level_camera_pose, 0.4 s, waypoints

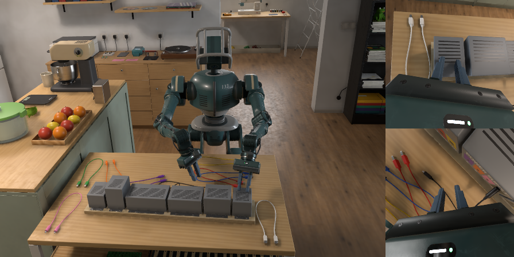R -19 932 1397, 30 94 -14, -66 10 -74, 25. L 183 909 1260, -22 76 -61, -94 0 34, 25. Base. Camera 1020, -2 44 90, 100 4 0
R495733599530594486434510426025 L546727565478576439406500534025 B500500500

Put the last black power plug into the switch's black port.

R507736604546589495482504402025 L546732565479578441406500534025
